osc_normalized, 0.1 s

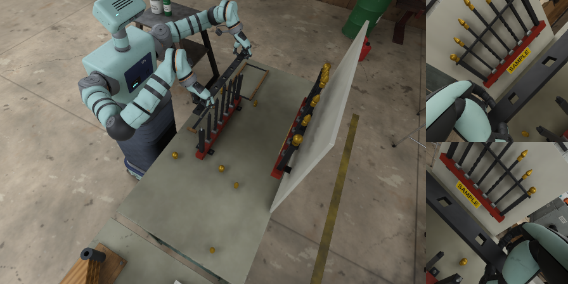R 504 -84 360, 0 -1 -100, 100 -1 0, 14, tips 15 20 91, 16 57 92, 5 38 52. L 505 267 361, 0 -1 -100, -100 0 0, 14, tips 14 -20 91, 14 -57 91, 5 -38 53. Base. Camera 805 -593 1015, -24 49 -84, 87 49 4

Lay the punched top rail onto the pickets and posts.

[0.000, 0.000, 0.000, 0.000, 0.000, 0.000, 0.99, 0.000, 0.000, 0.000, 0.000, 0.000, 0.000, 0.000, 0.000, 0.000, 0.000, 0.000, 0.000, 0.000, 0.000, 0.000, 1.00, 0.000, 0.000, 0.000, 0.000, 0.000, 0.000, 0.000, 0.000, 0.000, -0.004, 0.040, 0.007]
